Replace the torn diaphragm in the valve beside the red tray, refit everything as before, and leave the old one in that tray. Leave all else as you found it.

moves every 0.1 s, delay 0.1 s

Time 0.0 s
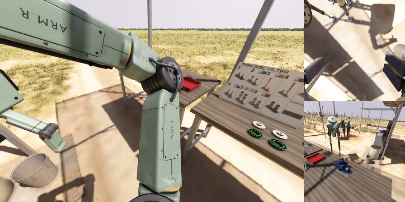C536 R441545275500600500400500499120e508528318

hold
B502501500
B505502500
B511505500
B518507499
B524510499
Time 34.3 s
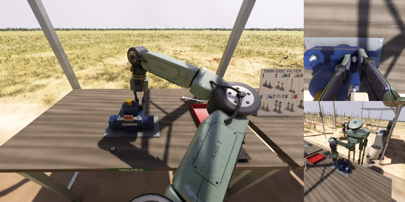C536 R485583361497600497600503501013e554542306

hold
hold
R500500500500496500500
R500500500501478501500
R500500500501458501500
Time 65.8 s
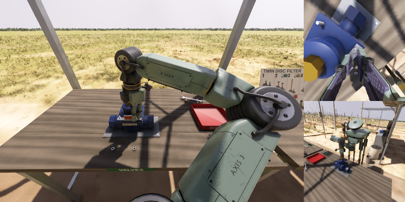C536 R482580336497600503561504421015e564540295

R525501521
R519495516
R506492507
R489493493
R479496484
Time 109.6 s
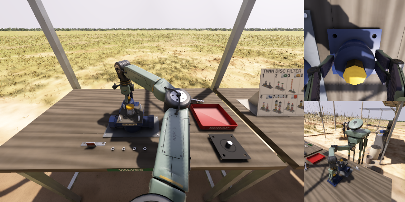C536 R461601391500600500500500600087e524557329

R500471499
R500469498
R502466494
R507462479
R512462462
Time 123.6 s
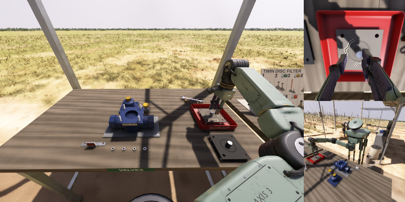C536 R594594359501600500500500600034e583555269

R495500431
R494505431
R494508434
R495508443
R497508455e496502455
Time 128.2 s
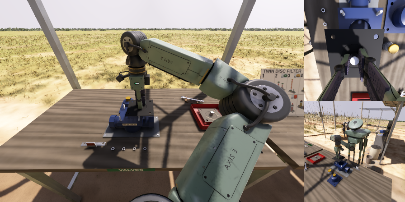C536 R481571347501600499500501600019e553535303

R480515506501499501500e489512518
R493509504
hold
hold
hold
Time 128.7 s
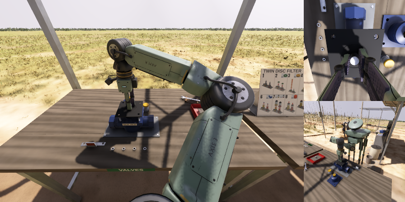C536 R474575349500600500499500600019e550538307

R501503499500501500500
R501506499
R500508499
R500507500
R500504500
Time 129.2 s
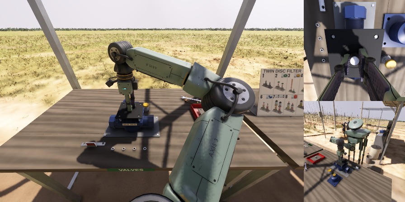C536 R474578349500600500500500600019e551539307

hold
hold
R500506500
R500513500
R500516500
R500514500
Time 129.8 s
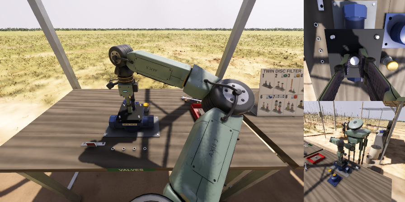C536 R474581349500600500500500600019e551541308

R500508500
R500503500
hold
hold
R500501500500501500539
hold
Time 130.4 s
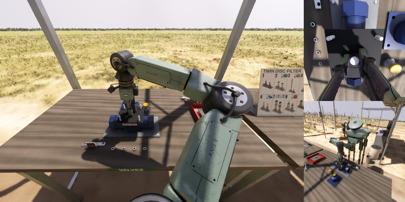C536 R474585349500600500500500600019e552542308

R500501500500500500500
R500498500500499500500
R500490500
R500481501
R499477507
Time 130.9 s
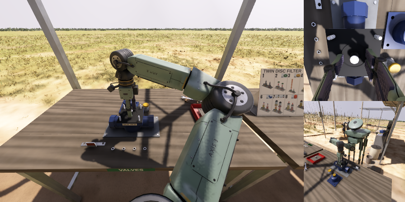C536 R474582349500600500500500600057e551541308

R499479518
R500489535
R503500549
R513512556
R524521554
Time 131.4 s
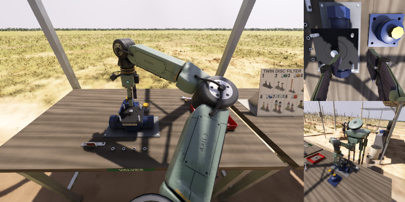C536 R474577364500600499500501600058e545540312

R535529546
R537532536
R531532524
R518526513501499500500
R509517505
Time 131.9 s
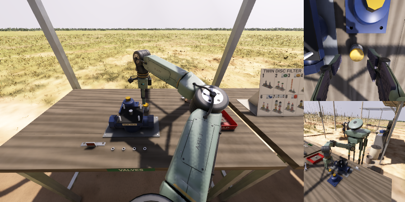C536 R490592384500600499499501600058e547551316

hold
hold
hold
R500509501
R500519501
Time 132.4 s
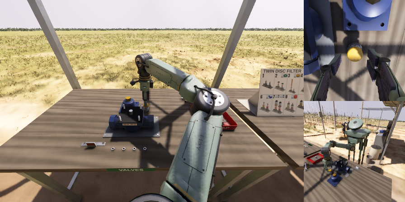C536 R491594384500600500499500600058e548552316

R500529501
R500532501
R500530500
R500524500
R500512500
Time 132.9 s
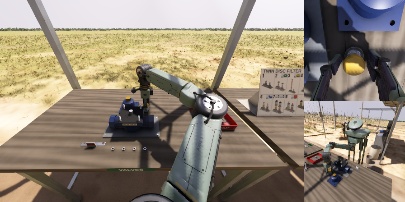C536 R491609384500600500499500600058e550559317

hold
R500500500
hold
R500500500500500500480
hold
hold
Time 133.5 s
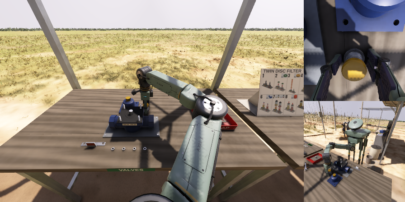C536 R491610384500600500499500600052e550559317

hold
hold
hold
R500498500500500500492
R500489500
R499477499
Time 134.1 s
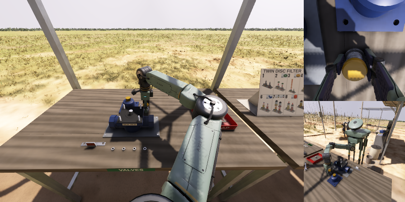C536 R491610384500600500499500600044e550559317

R495462496
R489452492
R478446485
R470449477
R466457466
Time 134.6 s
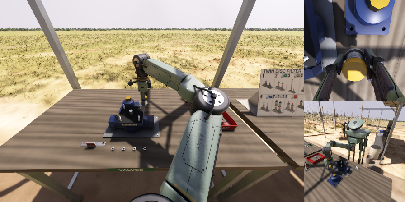C536 R485588380500600500499500600044e544547316

R468466456
R478479448
R489490444
R497501450
R501507464
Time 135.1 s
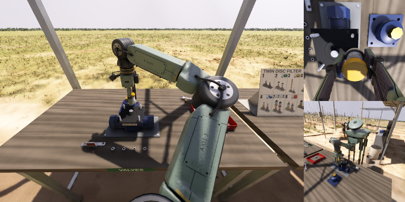C536 R473576356500600501499499600043e548539309

R502508482
R501504494
hold
hold
R500503500
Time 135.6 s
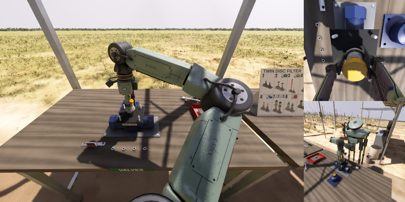C536 R474578349500600500499500600043e550540308

R500507499500501500500
R500509499
R500508500
hold
hold
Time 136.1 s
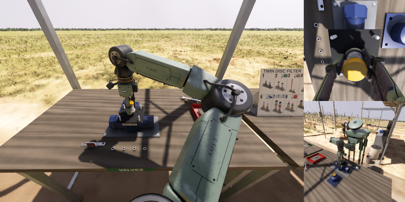C536 R473581349500600500500500600043e551541308

hold
R500504500
R500509500
R500511500
R500509500
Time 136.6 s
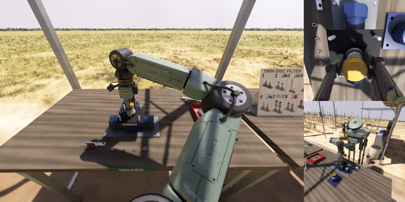C536 R473584349500600500500500600044e552542308

R500505500
R500502500
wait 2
R500501500500500500540
R500501500500500500540
R500500500500500500540
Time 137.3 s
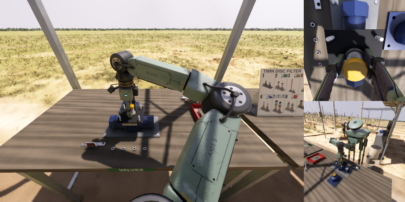C536 R473585349500600500500500600044e552543309

R500498500500499500540
R500490500500499500540
R500482500500500500532
R500476500
R500474500
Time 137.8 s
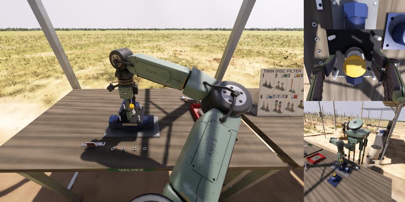C536 R474581349500600500500500600087e551541308

R499474501
R499474504
R496479514
R492486527
R487499543
